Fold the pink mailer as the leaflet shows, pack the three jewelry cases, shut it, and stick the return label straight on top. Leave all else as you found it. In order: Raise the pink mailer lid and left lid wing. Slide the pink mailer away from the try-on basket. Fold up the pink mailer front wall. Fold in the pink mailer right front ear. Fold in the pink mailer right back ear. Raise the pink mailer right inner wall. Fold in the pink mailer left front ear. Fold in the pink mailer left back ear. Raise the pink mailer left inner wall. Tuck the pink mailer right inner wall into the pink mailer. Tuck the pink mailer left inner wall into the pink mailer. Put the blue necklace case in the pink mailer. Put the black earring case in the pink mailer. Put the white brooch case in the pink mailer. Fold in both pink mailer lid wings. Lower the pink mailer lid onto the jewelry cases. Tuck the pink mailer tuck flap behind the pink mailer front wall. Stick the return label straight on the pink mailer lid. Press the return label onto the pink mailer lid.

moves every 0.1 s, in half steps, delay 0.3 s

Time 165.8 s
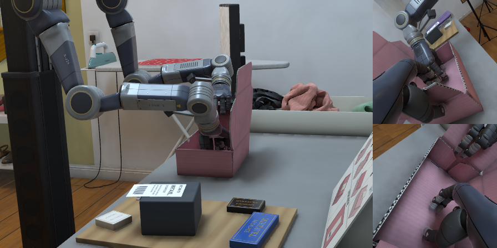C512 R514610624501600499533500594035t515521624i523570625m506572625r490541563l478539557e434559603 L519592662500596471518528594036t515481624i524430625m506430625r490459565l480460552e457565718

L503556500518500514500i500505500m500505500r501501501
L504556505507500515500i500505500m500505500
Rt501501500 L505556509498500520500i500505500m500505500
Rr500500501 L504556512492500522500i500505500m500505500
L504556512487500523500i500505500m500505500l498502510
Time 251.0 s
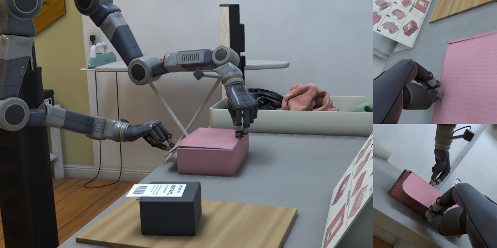C512 R482605652569570482568429481000t516546622i524550625m507548625r490543556l478542551e376565612 L536592637500600499467501594000t514453623i523448625m506448625r490457556l478458551e465551703

Ri499499500r500499503l501498503
R501502502r500499504l501498504
R504512502500502503500r500499503
R511520501501502504500r500499502
R519516498i500498499l500500501
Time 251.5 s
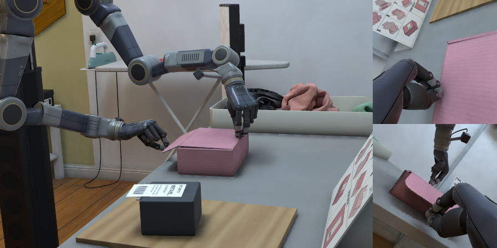C512 R480605652568571482568429481000t516543622i524551626m506550625r490543557l478541552e376564612 L536592637500600499467501594000t514453623i523448625m506448625r490457556l478458551e465551703

R523506494r500500501
R521494494
R521484494l501500501 L497510502
R522474493501500502500m500502501 L500510503
R527468492501500504500 L504510502
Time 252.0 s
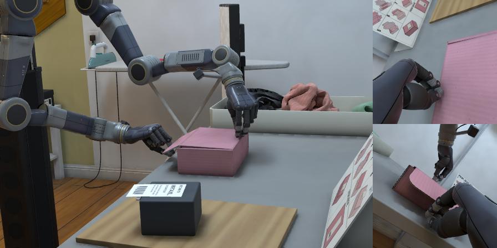C512 R485608652567572481569431480000t516543623i525550625m505548624r490542560l478540554e378565614 L536592637501600499466501594000t514453623i523448625m506448625r490457556l478458551e465551703

R529464492501500504500 L501510502
R531462491501500504500t501501500 L495510504501502502500
R531462491502500506500 L491510505
R529466492503500508500
R528474491503500513500t501500499m500503501 L491512505t502490496i499506498m500505497r500499498l500499498
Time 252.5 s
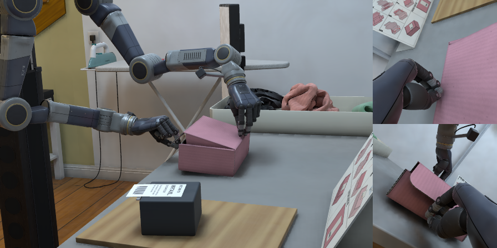C512 R491600650565574482571433480000t516542623i525550625m505547624r490542560l479540555e379566616 L538591637501600499467502594000t514453623i523448625m506448625r490457556l478458551e466550702

R527482492504500518500 Lt501499499i501501499m500500499
R522486493507500522500 L494514505t500500499i501500500m499500500r500500501l501500501
R516488495509500524500 Li501500500r500502503l501501503
R510494497504500515500 Lt500499499m500501500r500502504l501502504
Rt500501500 Lr500501503
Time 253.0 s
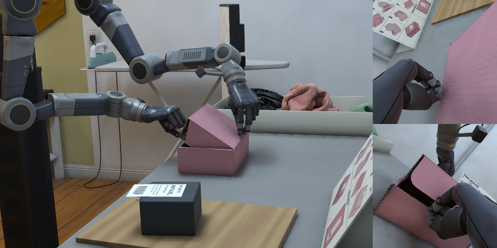C512 R497595648554583485580444477000t516542622i525550625m505547624r490542560l479540555e382566619 L537590637501600499467502594000t514455623i524448625m506447625r490456555l478458550e466550702

R502498499i499499500 Lr500501502l501501502
R502498499501500502500
Lr500500501
Lr500500501
hold
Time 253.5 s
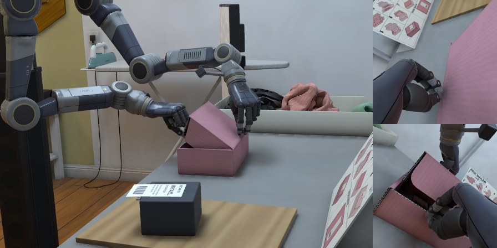C512 R498594648549586486583450477000t516541622i524550625m505547624r490542560l479540555e384566620 L537590637501600499467502594000t514455623i524448625m506447625r490459559l479460554e466550702

R502496499503500510500
R504492499504500522500
R506490501507502528500
R504492502508502527500
R500496503507500525500 L492516503t500498500
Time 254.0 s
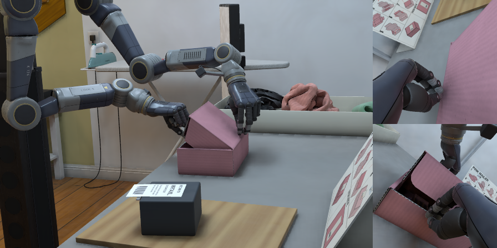C512 R498594648544589488586455476000t516541622i524550626m505547624r490542560l479540555e384567620 L537590637501600499467502594000t514456623i524448625m506447625r490459560l479460554e466550702

R494502502507498525500 L492518503
R492504503509498524500
R494504502507500522500 L492520503
R494508502507500528500
R491512502509500534500
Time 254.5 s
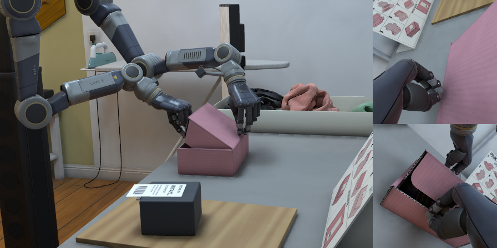C512 R497594649521597494594478473000t516542622i524550626m505548624r490542560l479540555e391567624 L537590637501600498467502594000t514456623i524449625m506447625r490459560l479460554e466550702

R490518503509500531500m500501501
R490522503507500522500 L494516505
R494522502504498515500
R497518500502498509500 Lt500498499
R497514500502500509500
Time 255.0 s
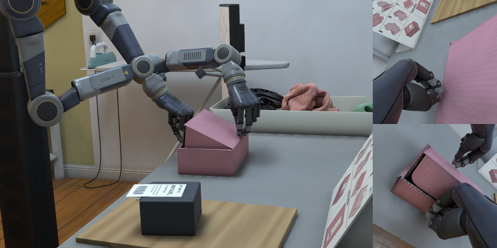C512 R493597650497600501596503472000t516542622i524550626m505548625r490542560l479540555e399566628 L537591637501600499467502594000t514456624i524449624m506447625r490459560l479460554e466550702

R496516501504500512500
R497514500503500510500
hold
Rm501502500
hold
